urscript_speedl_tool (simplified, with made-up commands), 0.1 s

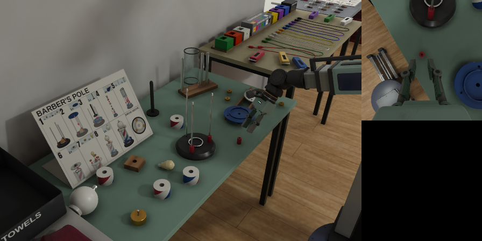R 277 817 1159, -51 83 -22, -39 0 92, 28. Base. Camera 893, 0 56 83, 100 0 0

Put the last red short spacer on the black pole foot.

speedl(in_tool([-0.006, -0.006, 0.122, 0.00, 0.00, 0.00]), a=5)
rq_move(149)
set_base([0.000, 0.000, 0.00])
